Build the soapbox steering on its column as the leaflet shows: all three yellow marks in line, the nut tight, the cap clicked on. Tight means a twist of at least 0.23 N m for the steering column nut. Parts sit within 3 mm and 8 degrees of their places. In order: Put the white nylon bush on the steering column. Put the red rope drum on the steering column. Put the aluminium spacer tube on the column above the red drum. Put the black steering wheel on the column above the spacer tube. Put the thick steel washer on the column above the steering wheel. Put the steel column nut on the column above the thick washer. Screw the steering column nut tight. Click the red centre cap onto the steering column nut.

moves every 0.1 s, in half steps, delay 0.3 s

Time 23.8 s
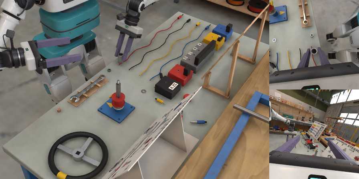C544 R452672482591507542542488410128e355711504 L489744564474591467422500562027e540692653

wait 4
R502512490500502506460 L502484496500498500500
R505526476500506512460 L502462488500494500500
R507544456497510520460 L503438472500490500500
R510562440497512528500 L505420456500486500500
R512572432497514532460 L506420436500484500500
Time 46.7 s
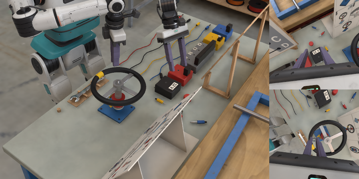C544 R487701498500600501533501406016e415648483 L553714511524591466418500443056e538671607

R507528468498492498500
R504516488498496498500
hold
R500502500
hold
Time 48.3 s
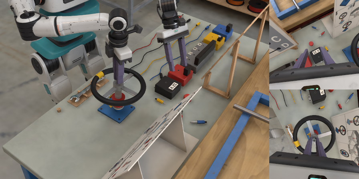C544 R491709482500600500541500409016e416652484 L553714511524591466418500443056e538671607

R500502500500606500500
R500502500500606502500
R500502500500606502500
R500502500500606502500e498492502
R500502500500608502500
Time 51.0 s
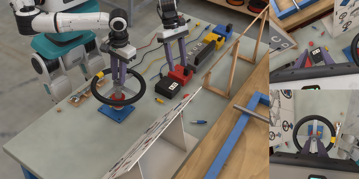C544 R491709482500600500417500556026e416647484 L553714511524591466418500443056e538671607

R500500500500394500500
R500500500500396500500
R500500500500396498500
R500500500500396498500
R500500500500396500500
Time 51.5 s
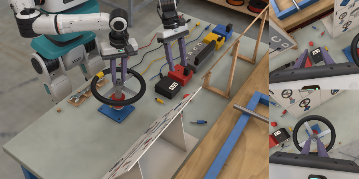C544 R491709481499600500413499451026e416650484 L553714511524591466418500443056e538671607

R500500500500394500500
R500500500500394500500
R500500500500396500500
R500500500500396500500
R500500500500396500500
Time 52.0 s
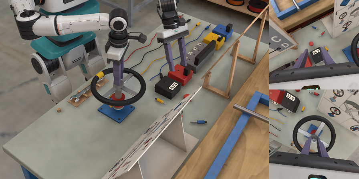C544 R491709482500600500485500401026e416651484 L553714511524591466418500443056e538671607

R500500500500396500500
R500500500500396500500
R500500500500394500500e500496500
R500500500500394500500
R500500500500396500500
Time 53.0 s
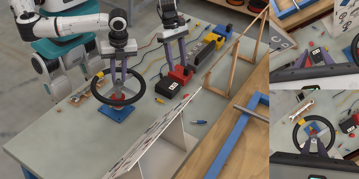C544 R491709482500600500592500538026e416653483 L553714511524591466418500443056e538671607

R500500500500480502500
hold
R500500500500500500474
hold
hold
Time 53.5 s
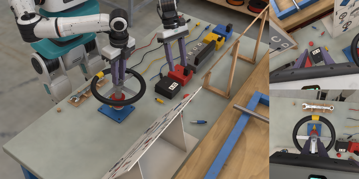C544 R491709481500600500565500576026e417653484 L553714511524591466418500443056e538671607

hold
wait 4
R500500500500544500500
R500500500500590500500
R500500500500604500500
R500500502500604500500
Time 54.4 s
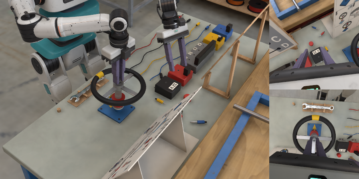C544 R491709481499600500565500576016e417653484 L553714511524591466418500443056e538671607

R500500502500604500500
R502500502500604500500e496492500
R502500502498606500500
R502500502498606500500
R502500500500604500500
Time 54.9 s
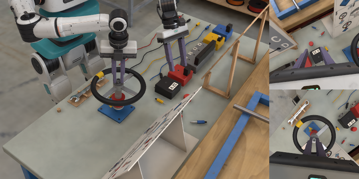C544 R491709481500600500598500483016e416652483 L553714511524591466418500443056e538671607

R502500500500604500500
R502500500500606500500
R502500500500606500500
R502500500500604500500
R502500500498604500500
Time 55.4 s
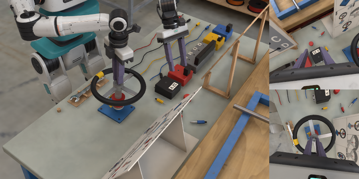C544 R490709481499600500547500412016e416652484 L553714511524591466418500443056e538670607

R502500500498606500500e500488502
R502498500500606500500
R502498500500604500500
R502498498498604500500
R502498498498606500500
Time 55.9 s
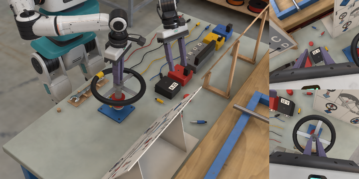C544 R491709482500600500450500413016e416650484 L553714511524591466418500443056e538671607

R502498498500606500500
R502498498500604500500
R502498498498604500500
R502498498500606502500
R500498498500606502500
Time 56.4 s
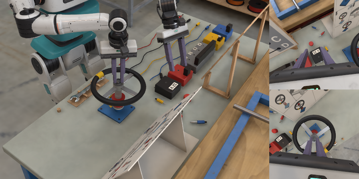C544 R491709482500600501400500496016e416649484 L553714511524591466418500443056e538671607

R500498498498604500500
R500498500500598500514
R500498500500562500510
hold
hold
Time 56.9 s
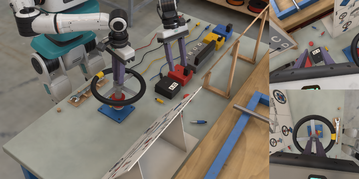C544 R491709482500600500443500582016e416648484 L553714511524591466418500443056e538671607

hold
hold
R500502500500456500500e504494502
R500502500500410500500
R500500500500396500500
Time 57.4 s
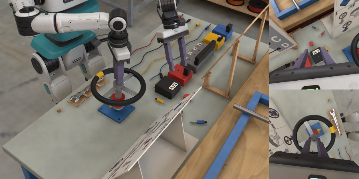C544 R491709482500600500467500594026e416648484 L553714511524591466418500443056e538671607

R500500500500396500500
R500500500500396500500
R500500500500394500500
R500500500500394500500
R500500500500396498500
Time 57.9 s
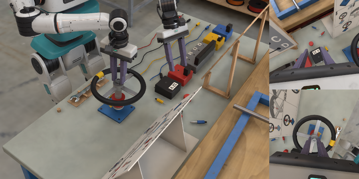C544 R491709482500600500405500530026e416649484 L553714511524591466418500443056e538671607

R500500500500396498500
R500500500500396500500
R500500500500394500500
R500500500500394500500
R500500500500396500500
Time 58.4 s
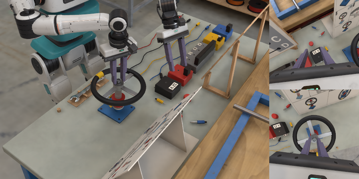C544 R491709482500600500418500443026e416650484 L553714511524591466418500443056e538671607

R500500500500396500500
R500500500500396500500
R500500500500396500500
R500500500502394500500e498498500
R500500500502394500500
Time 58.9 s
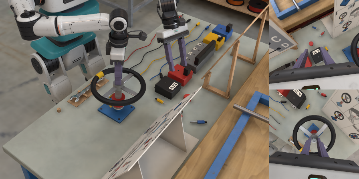C544 R491709482500600500504500400026e417651484 L553714511524591466418500443056e538671607

R500500500500396498500
R500502500500396500500
R500500500500396500500
R500500500500396500500
R500500500500394500500
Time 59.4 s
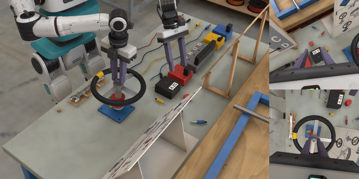C544 R491709482500600500591500459026e416652483 L553714511524591466418500443056e538671607

R500500500500394500500
R500500500500396500500
R500500500500404500500
R500500500500440500500
hold
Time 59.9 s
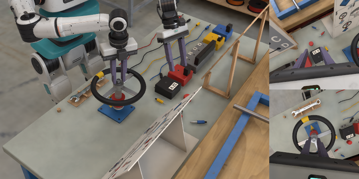C544 R491709482500600500588500547026e416653483 L553714511524591466418500443056e538671607

R500500500500498500500
R500500500500500500474
hold
hold
hold
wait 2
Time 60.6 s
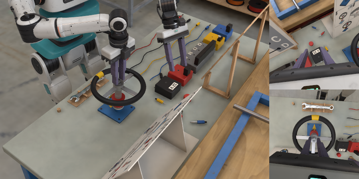C544 R491709482500600500565500576026e417654483 L553714511524591466418500443056e538671607

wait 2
R500500500500544500500
R500500500500590500500
R500500500500604500500
R500500500500604500500e500492500
R502500500500604500500
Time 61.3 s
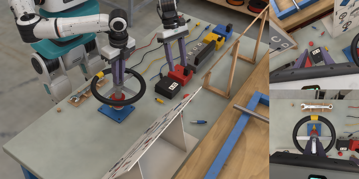C544 R491709481500600500575500566016e416654483 L553714511524591466418500443056e538671607

R502500500500604500500
R502500500500604500500
R502500500500604500500
R502500500500606500500
R502500500500606500500
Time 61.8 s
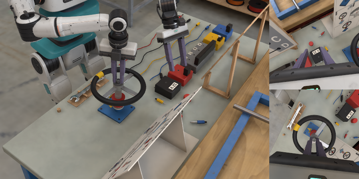C544 R491709481500600500596500472016e416652483 L553714511524591465418500443056e538670607

R502500500500604500500e500490502
R502500500500604500500
R502500500500606500500
R502500500500604500500
R502500500500604500500
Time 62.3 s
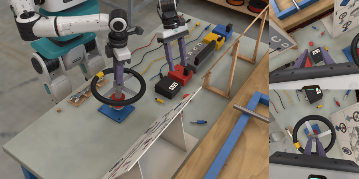C544 R491709481500600500528500404016e416651483 L553714511524591466418500443056e538671607

R502500500500606500500
R502500500500606500500
R502500500500604500500
R502500500500604500500
R502500500500604500500
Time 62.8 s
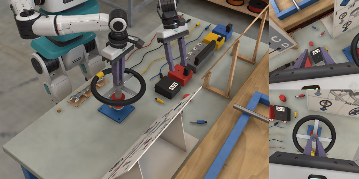C544 R491709482500600500434500425016e416650484 L553714511524591466418500443056e538671607

R502500500500604500500
R502500500500604500500
R502500500500606502500e500486504
R500500500500606502500
R500500500500604500500
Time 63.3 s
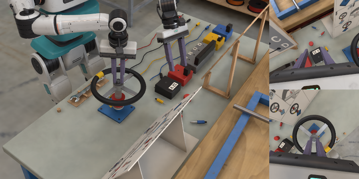C544 R491709482500600500401500515016e416650484 L553714511524591466418500443056e538671607

R500500500500596500515
R500500500500560500510
hold
R500500500500504500500
hold
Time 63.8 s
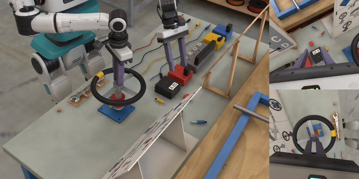C544 R491709482500600500458500591016e416647484 L553714511524591466418500443056e538671607

hold
hold
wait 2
R500500500500454500500
R500500500500410500500
R500500500500396500500
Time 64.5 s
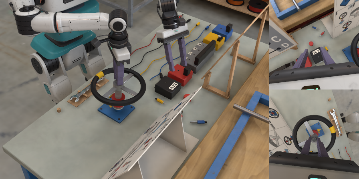C544 R491709482500600500467500594026e416647484 L553714511524591466418500443056e538671607

R500500500500396500500
R500500500500396500500
R500500500500394500500
R500500500500394500500
R500500500500396498500
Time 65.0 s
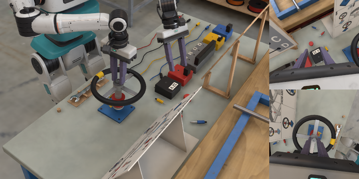C544 R491709482500600500408500539026e416649484 L553714511524591466418500443056e538671607

R502500500500396498500
R500500500500396500500
R500500500500394500500
R500500500500394500500
R500500500500396500500
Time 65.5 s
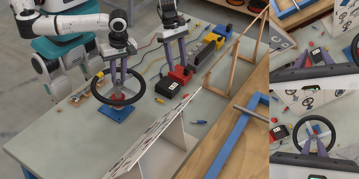C544 R491709482500600500413500451026e416650484 L553714511524591466418500443056e538671607

R500500500500396500500
R500500500500396500500
R500500500502396500500e496498500
R500500500502394500500
R500500500500394498500
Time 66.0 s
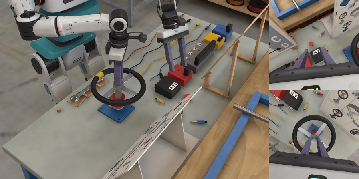C544 R491709482500600500495500400026e417652484 L553714511524591466418500443056e538671607

R500500500500396498500
R500500500500396500500
R500500500500396500500
R500500500500396500500
R500500498500396500500
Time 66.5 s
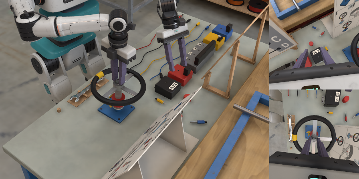C544 R491709482500600500582500442026e416652483 L553714511524591466418500443056e538671607

R500500498500394500500
R500500500500394500500
R500500502500402500500
R500500500500440500500
R500500500
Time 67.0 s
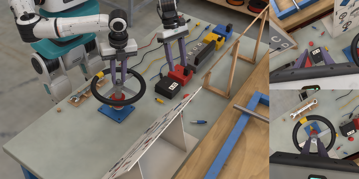C544 R491709481500600500588500548026e416654483 L553714511524591466418500443056e538671607

hold
R500500500500500500474
R500500500
hold
hold
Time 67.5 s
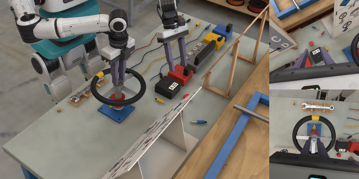C544 R491709481500600500565500576026e416654483 L553714511524591466418500443056e538671607

hold
hold
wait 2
R500500500500544500500
R500500500500590500500
R500500500500604500500e500492500
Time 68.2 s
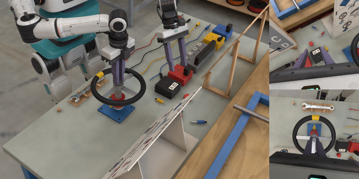C544 R491709481500600500565500576016e416654483 L553714511524591466418500443056e538671607

R500500500500604502500
R500500500500606502500
R502500500500606500500
R502500500500604500500
R502500500500604500500
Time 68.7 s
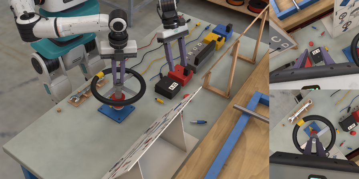C544 R491709481500600500600500502016e416653483 L553714511524591465418500443056e538671607

R502500500500604500500
R502500500500606500500
R502500500500606500500
R502500500500604500500e504488502
R502500500500604500500
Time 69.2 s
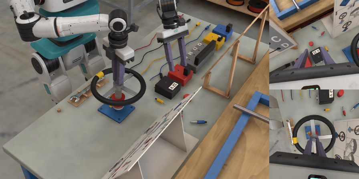C544 R491710481500600500547500412016e416652483 L553714511524591466418500443056e538671607

R502500500500606500500
R502500500500606500500
R502500500500604500500
R502500500500604500500
R502500500500606500500
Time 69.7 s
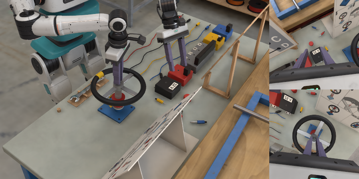C544 R491710482500600500459500409016e416651483 L553714511524591466418500443056e538671607

R502500500500606500500
R502500498500604500500
R502500498500604500500
R502500498500606500500
R502500498500606500500
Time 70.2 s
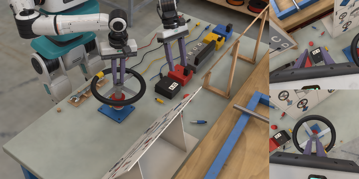C544 R491710482500600500401500486016e416650484 L553714511524591466418500443056e538671607

R500500500500604500500
R500500500500604500500e500486502
R500500500500598500514
R500500500500560500510
R500500500500520500500
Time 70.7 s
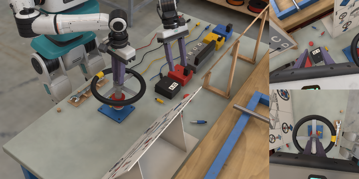C544 R491710482500600500435500576016e416649484 L553714511524591466418500443056e538671607

hold
hold
hold
hold
hold
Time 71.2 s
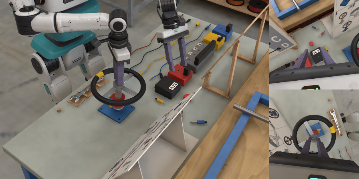C544 R491710482500600500467500594026e416647484 L553714511524591466418500443056e538671607

R500500500500456500500
R500500500500410500500
R500500498500396500500
R500500498500396500500
R500500500500396500500
R500500502500396500500
R500500500500394500500
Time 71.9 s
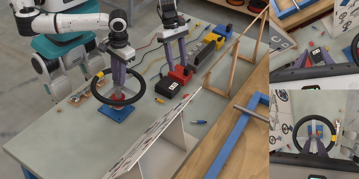C544 R491710481500600500423500564026e416648484 L553714511524591466418500443056e538671607

R500500500500394500500
R500500500500396500500
R500500500500396500500
R500502500500396500500
R500502500500394500500
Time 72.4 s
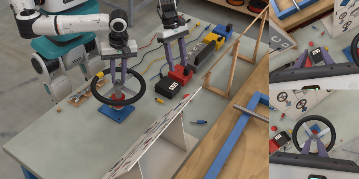C544 R491710481500600500405500470026e416650484 L553714511524591466418500443056e538671607

R500500500500394498500
R502498500500396498500
R500500500500396500500
R500500500500396502500 L502500500500500500505
R500500500500396500500e500498500 L508508496
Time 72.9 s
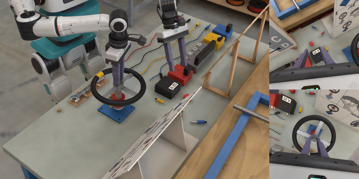C544 R491710481500600500475500403026e416652483 L553714511524591466418500443056e538671607

R500500500502394500500 L514520490498498498500
R500500500502394500500 L525540481498496498500
R500500500500396500500 L533556475498494498497
R500500500500396500500 L539568473496494498500
R500500500500396500500 L537572473494494498500
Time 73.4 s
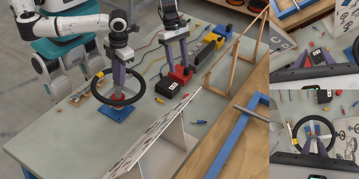C544 R491710481500600500568500427026e416652483 L554716510525590465418500443061e538672607

R500502500500396500500 L535572475496494496500
R500500500500394500500 L529568479496496496500
R500500500500394500500 L521550485496496498500
R500500500500402500500 L512532490
R500500500500440500500 L506514496
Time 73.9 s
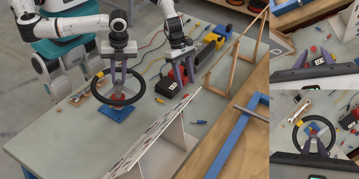C544 R491710482500600500598500518026e417653483 L564735503528589465421500438058e533678601

L502504498500500498500
R500500500500498500500
R500500500500500500474 L500498500
hold
hold
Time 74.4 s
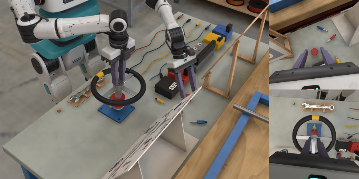C544 R491710481500600500565500576026e417654483 L567742500530588464423500437058e530681598

hold
hold
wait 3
R500500502500544500500 L500512500500502500494
R500500502500590500500e498494500 L500524500500506500500
R500500502500604500500 L500530500500508500500
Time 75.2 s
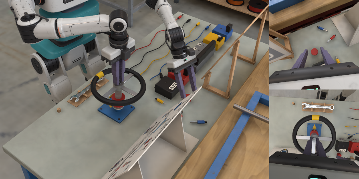C544 R491710481500600500565500576016e417654483 L567742500530588464423500437058e530681598

R500500502500604500500 L500526500500506500460
R500500502500604500500 L500514500498504500460
R502500502500604500500 L500506500500502500465
R502500502500604500500
R502500502500606500500
